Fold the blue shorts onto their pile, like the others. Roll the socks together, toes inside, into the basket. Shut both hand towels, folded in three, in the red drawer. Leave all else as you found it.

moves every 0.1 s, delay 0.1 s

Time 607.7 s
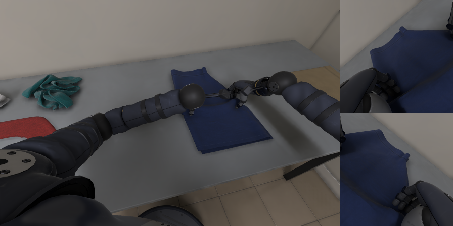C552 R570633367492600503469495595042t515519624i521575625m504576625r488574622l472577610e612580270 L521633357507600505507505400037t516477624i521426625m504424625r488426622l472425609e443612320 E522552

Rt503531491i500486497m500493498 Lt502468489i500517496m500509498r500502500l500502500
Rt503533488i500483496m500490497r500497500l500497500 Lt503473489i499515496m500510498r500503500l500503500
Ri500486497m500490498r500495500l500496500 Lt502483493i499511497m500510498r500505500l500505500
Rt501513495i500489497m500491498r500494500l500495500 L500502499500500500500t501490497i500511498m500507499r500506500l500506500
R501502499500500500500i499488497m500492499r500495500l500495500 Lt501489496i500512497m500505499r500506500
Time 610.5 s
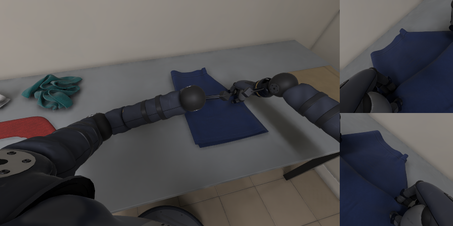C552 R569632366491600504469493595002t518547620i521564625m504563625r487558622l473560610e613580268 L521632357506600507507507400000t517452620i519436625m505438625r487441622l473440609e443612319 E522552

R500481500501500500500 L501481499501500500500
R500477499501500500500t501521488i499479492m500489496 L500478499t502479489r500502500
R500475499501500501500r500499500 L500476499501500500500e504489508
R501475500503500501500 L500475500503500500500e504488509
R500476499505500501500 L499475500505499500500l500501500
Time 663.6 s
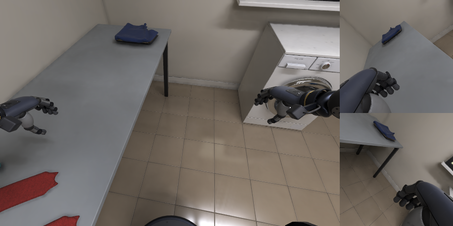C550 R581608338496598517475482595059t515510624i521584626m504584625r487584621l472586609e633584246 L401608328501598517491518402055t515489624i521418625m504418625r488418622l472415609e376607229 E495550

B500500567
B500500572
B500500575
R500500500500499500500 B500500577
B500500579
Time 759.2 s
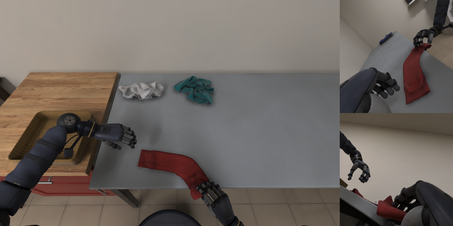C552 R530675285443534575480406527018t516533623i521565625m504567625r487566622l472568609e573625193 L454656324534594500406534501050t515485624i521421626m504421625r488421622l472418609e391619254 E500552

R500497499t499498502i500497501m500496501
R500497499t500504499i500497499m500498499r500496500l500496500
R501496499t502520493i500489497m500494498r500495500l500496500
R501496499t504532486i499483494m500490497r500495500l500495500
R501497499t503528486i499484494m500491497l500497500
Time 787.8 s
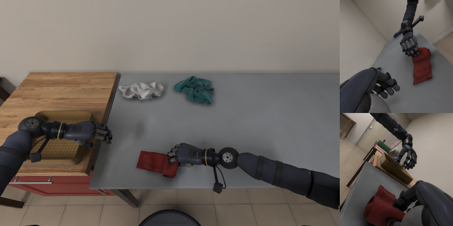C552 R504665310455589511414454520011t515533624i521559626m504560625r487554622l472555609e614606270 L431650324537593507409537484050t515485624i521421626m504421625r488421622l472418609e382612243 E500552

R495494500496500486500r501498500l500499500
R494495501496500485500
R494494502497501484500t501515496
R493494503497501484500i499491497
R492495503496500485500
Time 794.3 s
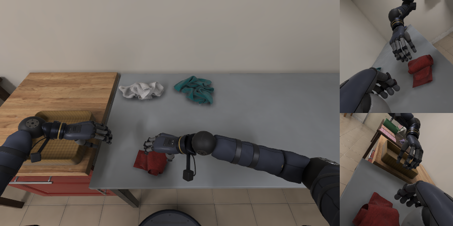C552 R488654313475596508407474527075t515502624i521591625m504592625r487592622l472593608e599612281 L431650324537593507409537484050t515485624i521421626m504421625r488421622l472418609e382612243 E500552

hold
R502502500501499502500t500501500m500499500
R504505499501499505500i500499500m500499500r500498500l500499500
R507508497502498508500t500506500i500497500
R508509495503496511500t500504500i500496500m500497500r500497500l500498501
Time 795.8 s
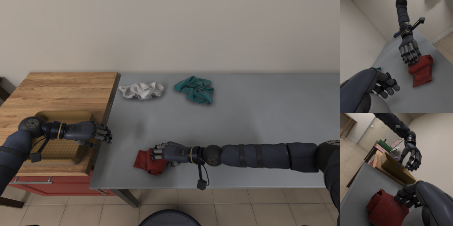C552 R492666312453588511415452519066t515506624i521587625m504587625r487589622l472590609e604600288 L431650324537593507409537484050t515485624i521421626m504421625r488421622l472418609e382612243 E500552

hold
hold
R499500500t500502500i500498500m500498500r500498500l500499500
R499501500500500501500t500504500m500499500r500493500l500494500
R499501500501500502500t500508500i500495500m500498500
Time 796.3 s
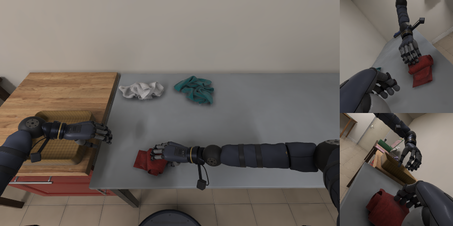C552 R491667312453587511415451519064t515507624i521586625m504587625r487587622l472589609e604601288 L431650324537593507409537484050t515485624i521420626m504421625r488421622l472418609e382612244 E500552

R498500501501500503500t500505500i500495500m500495500r500495500l500496500
Ri500495500
R499500500500500502500t500503500i500495500m500495500r500496500l500497500
R499500500501500503500t499500500i500499500m499500500r500495500l500495500
R499500500501500503500t500505500i500498500m500499500r500495500l500495500
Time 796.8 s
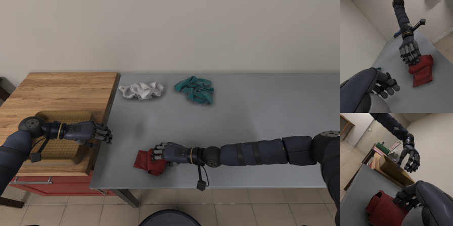C552 R490667312448585512417447518051t515514624i521579625m504581625r487578622l472580609e602597293 L431650324537593507409537484050t515485624i521421626m504421625r488421622l472418609e382612244 E500552

R499501500500500503500t500509499i500495500m500497500r500496500
R499501500501500503500t501512498i500494499l500498500
R498501500501500504500t501510498i500493499m500495499r500497500l500497500
R498501500500500504500t500508499i500494499m500495499r500496500l500495500
R499500500501500504500m500495500r500496500
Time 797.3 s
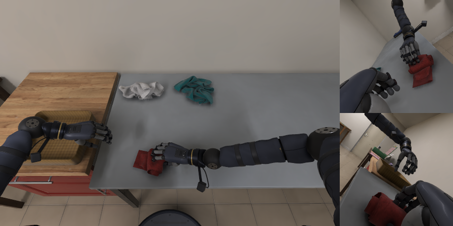C552 R489667313442581513421441517032t516527623i521571624m504576625r487573622l472575609e600596295 L431650324537593507409537484050t515485624i521421626m504421625r488421622l472418609e382612244 E500552

R499501500501500505500t500504500i500496500m500496500r500496500l500496500
R499501500501500505500t500504500i500496500m500497500r500496500l500497500
R499501501501500505500t500505500i500496500m500497500r500496500l500496500
R499501500502500506500t500505499i500496500m500497500r500497500
R500502500502500507500t501504499i500496500m500496500r500497500l500496500
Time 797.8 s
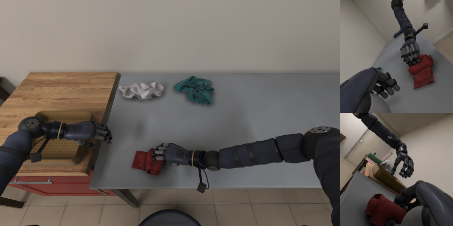C552 R489667313435574515427433516021t515533623i521566624m504570625r487567622l472569609e598598295 L431650324537593507409537484050t515485624i521421626m504421625r488421622l472418609e382612243 E500552

R500502500501500508500t501504499i500496500m500496500r500497500l500496500
R499501500502500508500i500496499r500497500
R499500500501500505500t500504499m500497499r500497500l500497500
R500499500t500505499i499496499r500497500
Rm500498500
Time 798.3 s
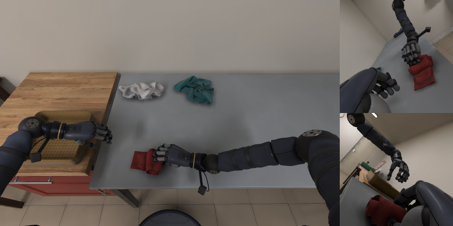C552 R488667313427567516435425514015t515535622i521563624m504566624r487562622l472564609e596600295 L431650324537593507409537484050t515485624i521420626m504421625r488421622l472418609e382612243 E500552

hold
Rm500498500r500499500l500499500
Rt501505499i500496499r500498500
Rl500498500
Rm500498500
hold
Rt501505499
Ri500495499m500498499
Rr500499500
Rt501506498r500498500l500499500
Ri500495499
hold
Rm500498500
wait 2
Rt501507498
hold
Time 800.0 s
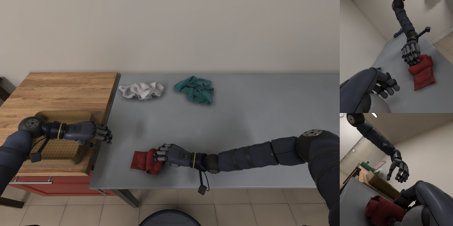C552 R488667313427567516435425514012t515535623i521561625m504563625r487559622l473560609e596600295 L431650324537593507409537484050t515485624i521421626m504421625r488421622l472418609e382612243 E500552

hold
Ri500495499m500498499
hold
Rr500498499l501499500
Ri499494498
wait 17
R500499500500500497500
R501497500499500494500
R502495500498501491500
R502494500498501488500e509490500
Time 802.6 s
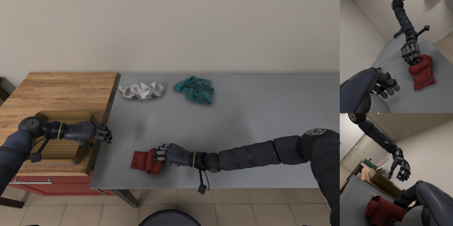C552 R489666313433573515429431516012t515535623i521561625m504563625r487558622l473560609e599598295 L431650324537593507409537484050t515485624i521421626m504421625r488421622l472418609e382612243 E500552

R502494499497501486500e511493497
R500494498496500486500e514506485
R496494496497499489500i500495499e513527468
R500495498498500492500e510539455
R505497500498500492500e505533461
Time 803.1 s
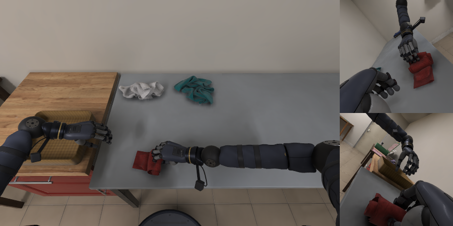C552 R489664312451587511416450520012t515535623i521561625m504562625r487558622l473560609e604606282 L431650324537593507409538484050t515485624i521421626m504421625r488421622l472418609e382612243 E500552

R505497500499500493500t501508498m500498499e500521475
R502497502499501491500
R501495501497501487500
R502494500496501485500
R503494500497500484500l500499500
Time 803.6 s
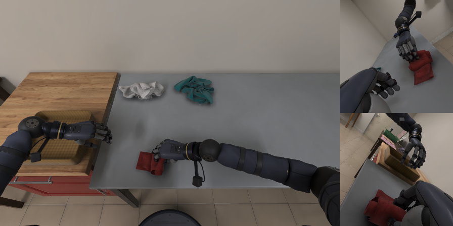C552 R492662312471595507407470522012t515535623i521561625m504562624r487558622l473560609e602614276 L431650324537593507409537484050t515485624i521421626m504421625r488421622l472418609e382612243 E500552

R502493500497500484500m501498500
R502494500496500484500
R501495500496500484500
R499496500496500484500i500494498r500498500
R498498500496500484500m500498499
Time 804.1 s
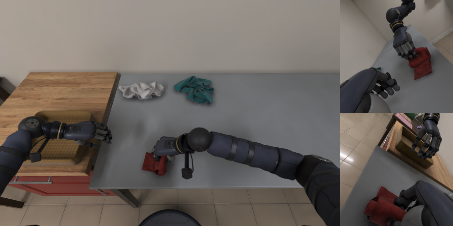C552 R494659311501600500403501523011t515535623i521561625m504562625r487558622l473559609e594612285 L431650324537593507409537484050t515485624i521420626m504421625r488421622l472418609e382612243 E500552

R497499501497500484500
R496499501497500484500
R496499501496500485500
R495499501496500485500
R495499500496500484500
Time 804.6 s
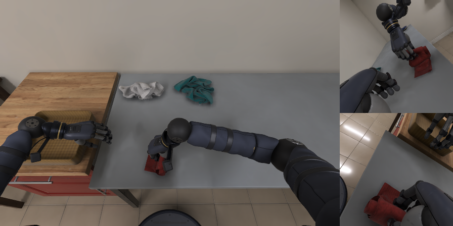C552 R493659312527596494407528523011t515535624i521560625m504561624r487557622l473559609e582610294 L431650324537593507409537484050t515485624i521421626m504421625r488421622l472418609e382612243 E500552

R494500501496500484500e468489519
R493502502496500484500e467487518
R490504503497500485500e464490513
R487506503497501485500
R487508503497501485500
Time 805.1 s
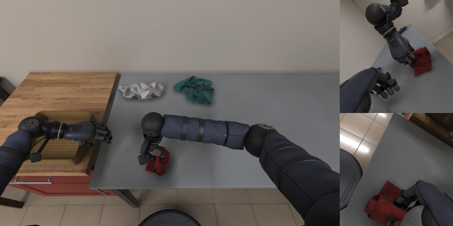C552 R489660313557581486421558520011t515535624i521560625m504561624r487557622l473559609e559605304 L431650324537593507409537484050t515485624i521421626m504421625r488421622l472418609e382612243 E500552

R486508502497501486500
R487508503497500489500
R489507503498500492500
R492506502499500494500
R494504501499500496500
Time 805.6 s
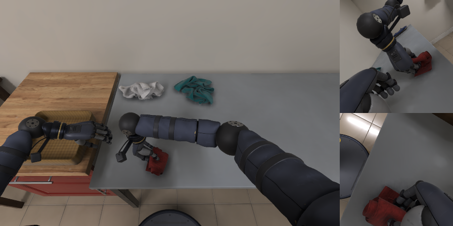C552 R483664314572567482435574517011t515535624i521560625m504561624r487557622l473559609e542603304 L431650324537593507409537484050t515485624i521421626m504421625r488421622l472418609e382612243 E500552

R497503500
R499501500500500499500
hold
R500500500
hold
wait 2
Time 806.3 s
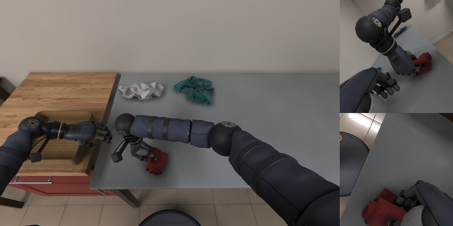C552 R482664314573566481436575516011t515535624i521560625m504561624r487557622l473559609e539603304 L431650324537593507409537484050t515485624i521421626m504421625r488421622l472418609e382612243 E500552

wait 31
R500499500501500501500
R498497501502500507500t501507498i499496499m500499500r500501500l500501500
R497495501503500514500t500501500i499500500m500502501r500505500l499505500
R496496501504500517500t500492501i500507501m500507501r501509500l500508500
R496498501504500517500t500493500i500505500m500504500l500508500
R496499501504500517500t500488500i500510500m500508500r500510500l500510500
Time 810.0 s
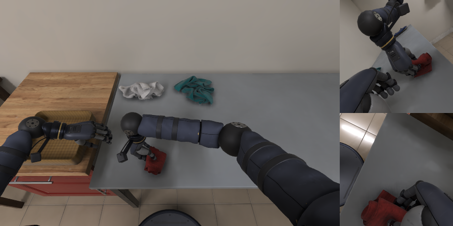C552 R480663315558580485422560520020t515530624i521565626m504566625r487564622l472565609e550605304 L431650324537593507409537484050t515485624i521421626m504421625r488421622l472418609e382612243 E500552

R496499501504500516500t500495500i500503500m500502500r500504500l500505500
R495499501503500514500t500492500i500507500m500507500r500508500l500509500
R495500501503500511500t500497500i500503500m500503500r500504500l500505500
R496501501503500509500t500494500i500507500m500507500r500507500l500507500
R495501501502500509500t500497500i500503500m500503500r500503500l500503500
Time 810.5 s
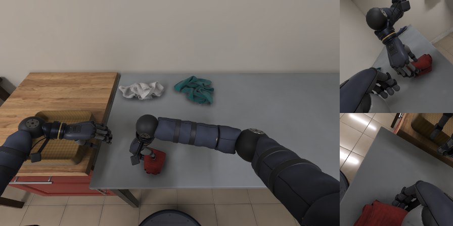C552 R477664316535593492410536523039t515520624i521573625m504573625r488574622l472576609e560609301 L431650324537593507409538484050t515485624i521421626m504421625r488421622l472418609e382612244 E500552

R495501501501500508500t500494500i500506500m500506500r500506500l500506500
R495500501502500507500t500497500i500503500m500503500r500503500l500503500
R495500501502500506500t500494500i500506500m500506500r500506500l500505500e506501499
R496501501501500505500t500497500i500503500m500503500r500503500
R496501501501500505500t500494500i500506500m500506500r500506500l501504500
